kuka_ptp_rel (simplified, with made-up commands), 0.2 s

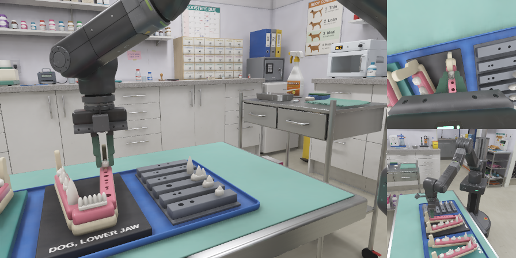R joints 7 67 48 0 65 -127, 732 -147 76, 0 0 -100, -87 -50 0, 16. Torso joints 401. Base. Camera 422 377 269, 18 -96 -21, -98 -18 -2

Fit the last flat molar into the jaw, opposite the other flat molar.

PTP_REL {A1 -0.01, A2 0.30, A3 0.01, A4 0.00, A5 -0.31, A6 0.01}
GRIP(0.0)
